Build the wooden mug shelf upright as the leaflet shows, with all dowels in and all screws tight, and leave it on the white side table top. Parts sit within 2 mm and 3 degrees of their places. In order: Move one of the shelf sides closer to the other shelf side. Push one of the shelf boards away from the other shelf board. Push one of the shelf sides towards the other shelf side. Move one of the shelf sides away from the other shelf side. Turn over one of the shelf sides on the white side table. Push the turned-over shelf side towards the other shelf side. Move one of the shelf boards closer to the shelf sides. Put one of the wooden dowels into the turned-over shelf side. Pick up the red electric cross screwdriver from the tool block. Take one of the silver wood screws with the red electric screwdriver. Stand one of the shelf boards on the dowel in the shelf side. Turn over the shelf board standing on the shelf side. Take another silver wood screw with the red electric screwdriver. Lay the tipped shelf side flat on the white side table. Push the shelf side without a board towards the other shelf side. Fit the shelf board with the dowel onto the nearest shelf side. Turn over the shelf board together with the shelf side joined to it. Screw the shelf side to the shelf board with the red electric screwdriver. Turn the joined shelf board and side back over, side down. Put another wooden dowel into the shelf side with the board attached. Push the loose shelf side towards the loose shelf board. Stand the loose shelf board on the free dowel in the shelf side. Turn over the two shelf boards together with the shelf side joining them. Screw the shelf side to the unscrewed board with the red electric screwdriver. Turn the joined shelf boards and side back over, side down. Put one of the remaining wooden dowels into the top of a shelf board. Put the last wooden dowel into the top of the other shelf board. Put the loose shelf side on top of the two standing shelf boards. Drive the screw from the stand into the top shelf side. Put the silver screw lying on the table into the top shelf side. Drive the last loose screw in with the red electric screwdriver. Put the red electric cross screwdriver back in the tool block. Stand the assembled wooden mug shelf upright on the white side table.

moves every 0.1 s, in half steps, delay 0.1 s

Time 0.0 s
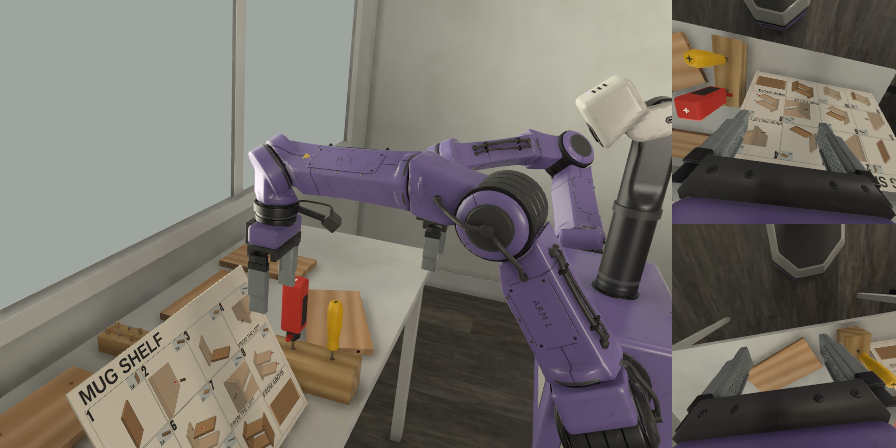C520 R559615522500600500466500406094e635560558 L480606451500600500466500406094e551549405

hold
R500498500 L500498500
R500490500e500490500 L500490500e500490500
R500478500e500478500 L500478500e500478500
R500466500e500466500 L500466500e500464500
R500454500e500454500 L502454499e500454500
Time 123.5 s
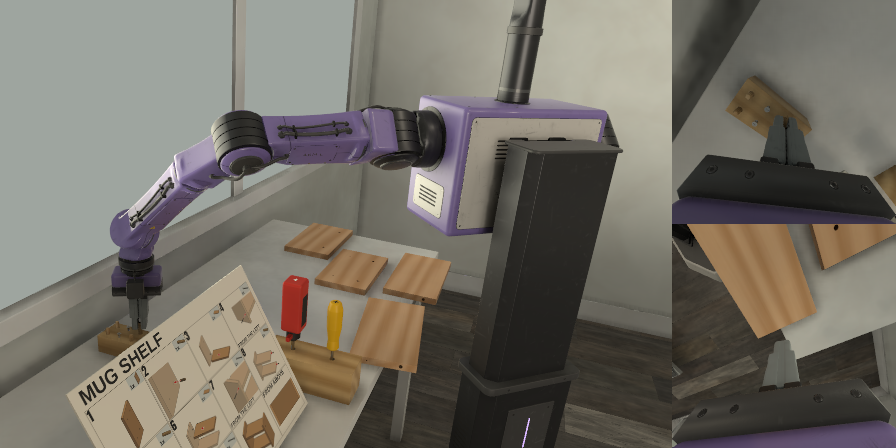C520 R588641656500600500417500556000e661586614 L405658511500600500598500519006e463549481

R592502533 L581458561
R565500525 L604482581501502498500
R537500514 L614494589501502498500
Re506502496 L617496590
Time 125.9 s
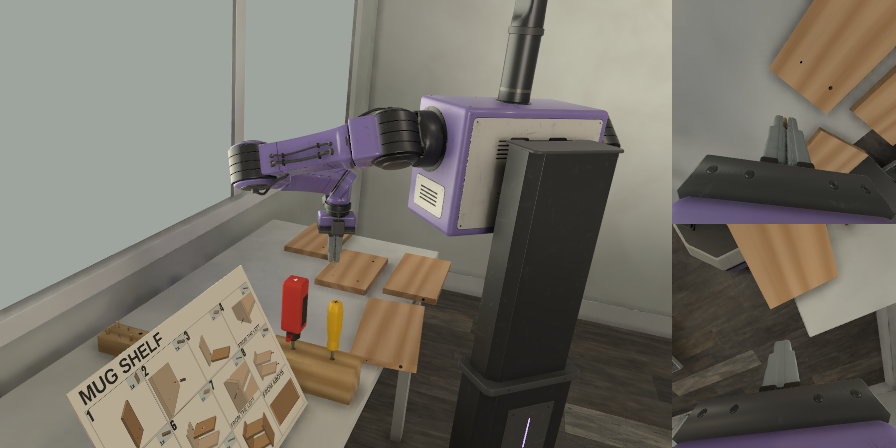C520 R604641661500600500417500556000e672583612 L510648591500600500599500512006e462571526

L592524568502502501500e557540591
L562542545
L534552524
L512544509
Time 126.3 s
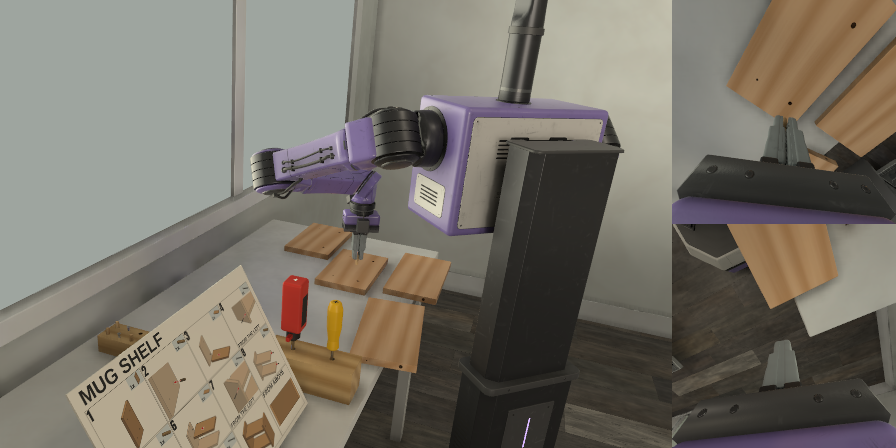C520 R604641662500600500417500556000e672583612 L526652603499600500599501511006e471578542

hold
hold
R500500500
hold
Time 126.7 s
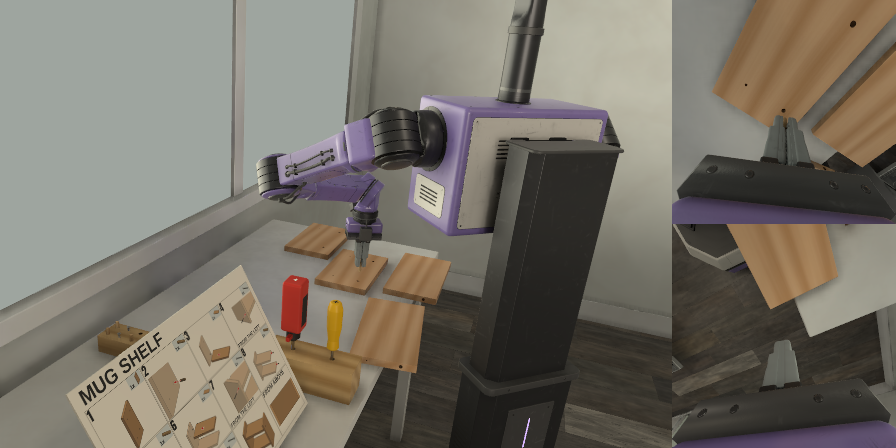C520 R604641661500600500417500556000e672583612 L528657604500600501599500510006e473581543

hold
L497514501
L497526503
L497534501
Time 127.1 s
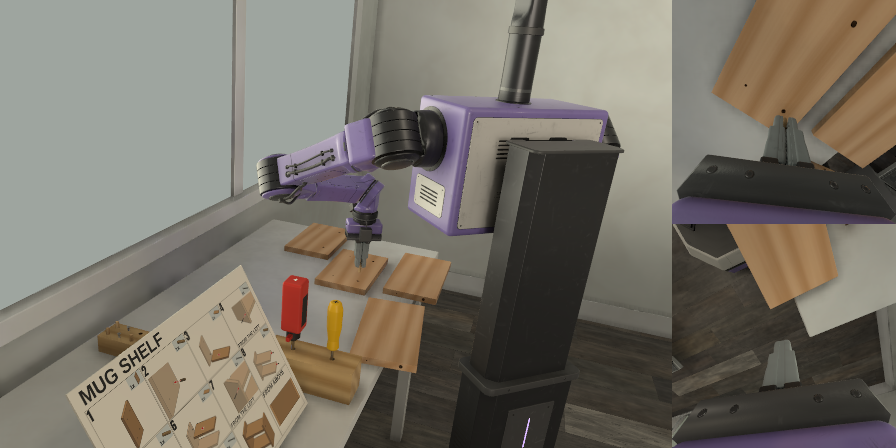C520 R604641662500600500417500556000e672583612 L527658604500600500599500510006e473581543

L497532501
L498526499500500500500
L500518500
L500514500
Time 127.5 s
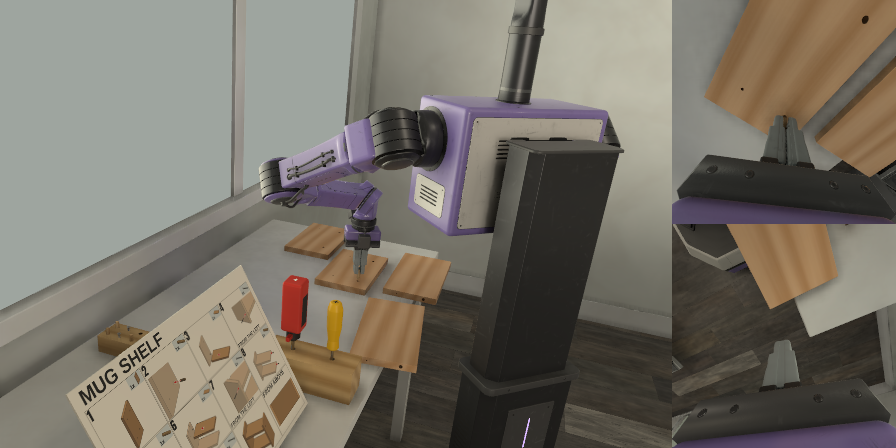C520 R604641662500600500417500556000e672583612 L527663604500600500599500510006e475583543

L500510500
L500510500
L500510500
L500514500
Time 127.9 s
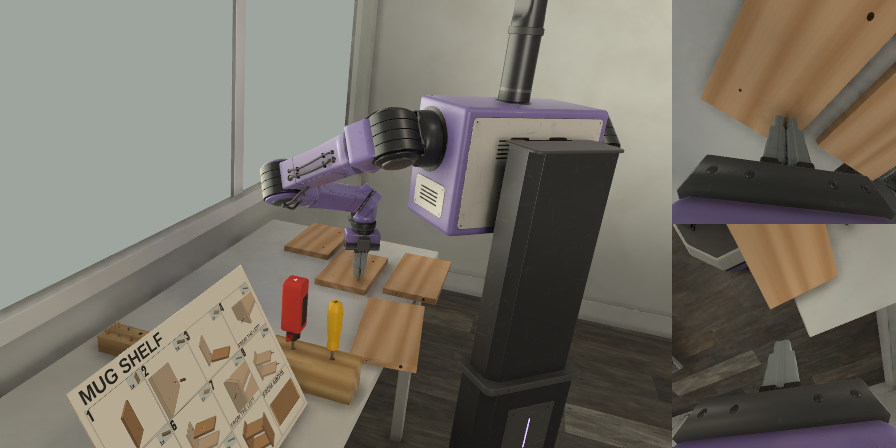C520 R604641662500600500417500556000e672583612 L527665604500600500599500510006e475584544

L500516500
L500520500
L500522500
L500524500
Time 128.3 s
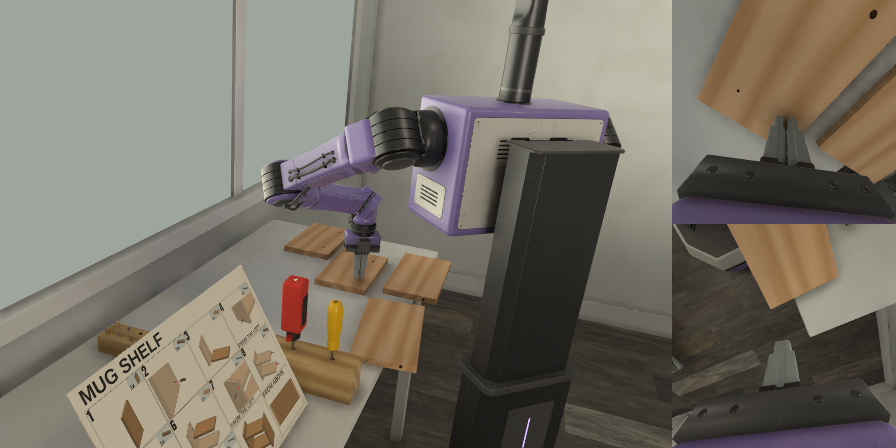C520 R604641661500600500417500556000e672583612 L527666604500600500599500510006e476584544

L500526500
hold
hold
hold
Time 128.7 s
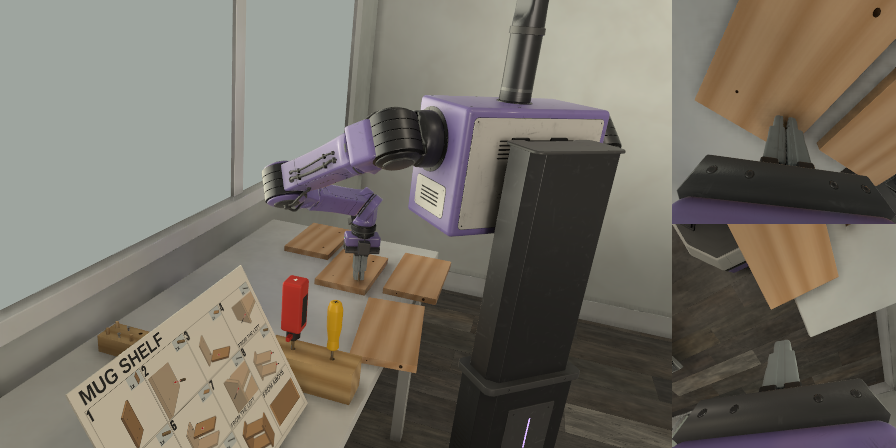C520 R604641661500600500417500556000e672583612 L527667604500600501599500510006e476585544

L500510500500500500514
L500502500
L500498500
hold
hold
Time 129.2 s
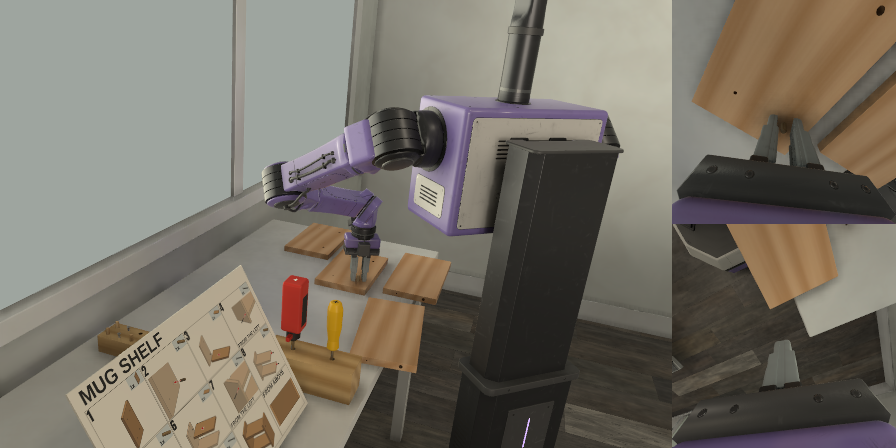C520 R604642662500600500417500556000e672583612 L527668605500600500599500510020e476585544

hold
hold
hold
L499460502
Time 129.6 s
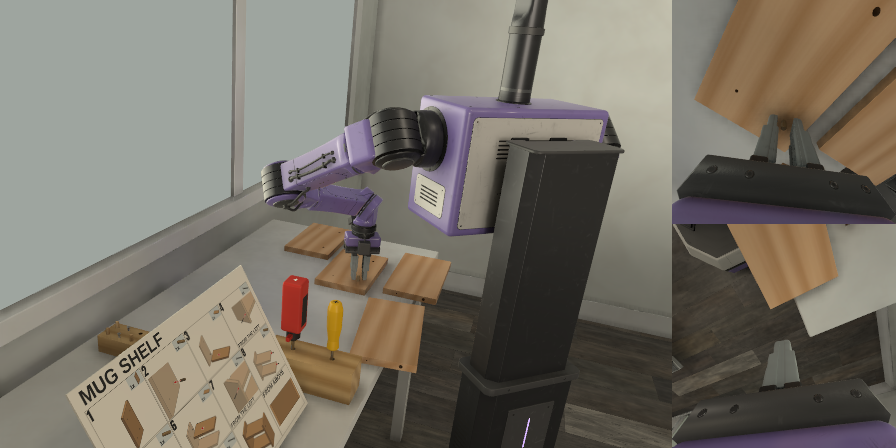C520 R604641661500600500417500556000e672583612 L527667604500600501599500510020e476585544

L499420502
L499386502e472454500
L500376500e474452501
L498374499
